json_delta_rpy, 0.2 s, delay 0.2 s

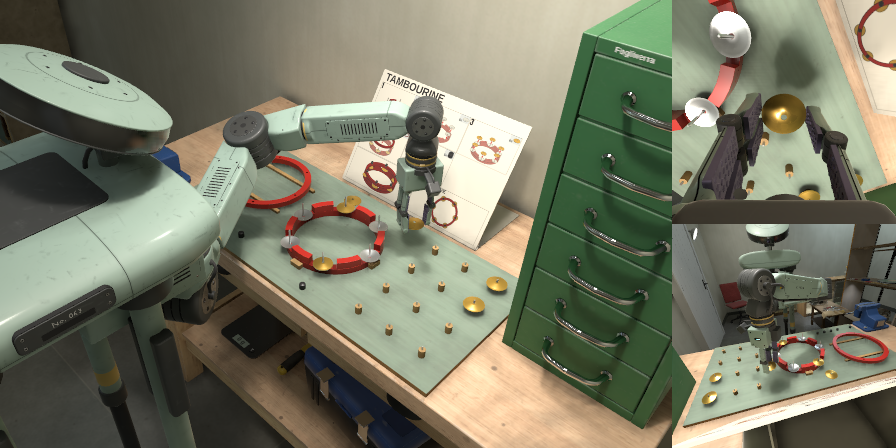R 744 -123 98, 1 -1 -100, 87 -49 1, 42. Base. Camera -160 -754 929, 57 55 -62, 70 -71 1

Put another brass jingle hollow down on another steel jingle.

{"arm": {"position": {"x": -5.1, "y": 31.1, "z": -2.9}, "grip": 0.34}}
